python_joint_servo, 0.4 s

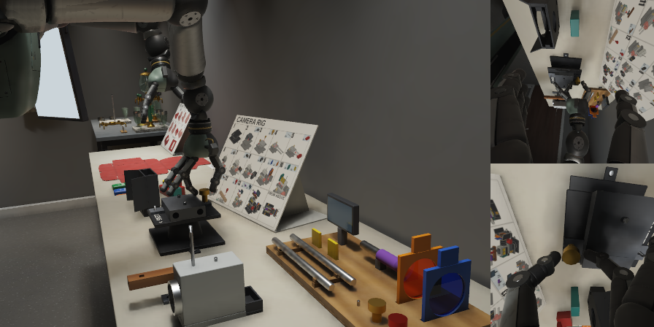R joints 95 -14 -120 74 -61 14 -11, 485 117 100, -1 -1 -100, -98 -18 1, 33, tips 0 -26 145, 23 102 129, 0 25 146, -23 102 129. L joints -37 107 32 109 -63 35 -54, 452 354 279, -1 -48 -88, 100 0 -1, 126, tips 0 76 145, 23 -74 147, 0 -74 147, -23 -74 147. Torso joints 876. Base. Camera 207 -990 406, 33 92 -21, 94 -35 -5
right.servo_j([1.662, -0.237, -2.100, 1.290, -1.065, 0.239, -0.193])
right.gripper.move(0.033)
right.move_thumb(0.000, -0.026, 0.145)
right.move_index(0.023, 0.102, 0.129)
right.move_middle(0.000, 0.025, 0.146)
right.move_ring(-0.023, 0.102, 0.129)
left.servo_j([-0.642, 1.875, 0.557, 1.899, -1.102, 0.615, -0.934])
left.gripper.move(0.126)
left.move_thumb(0.000, 0.076, 0.145)
left.move_index(0.023, -0.074, 0.147)
left.move_middle(0.000, -0.074, 0.147)
left.move_ring(-0.023, -0.074, 0.147)
torso.move(0.876)
base.move(0.000, 0.000, 0.000)

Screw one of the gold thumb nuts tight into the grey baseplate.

right.servo_j([1.661, -0.238, -2.099, 1.286, -1.067, 0.240, -0.186])
right.gripper.move(0.024)
right.move_thumb(0.000, -0.025, 0.145)
right.move_index(0.023, 0.102, 0.130)
right.move_middle(0.000, 0.018, 0.146)
right.move_ring(-0.023, 0.101, 0.130)
left.servo_j([-0.641, 1.874, 0.557, 1.900, -1.102, 0.615, -0.934])
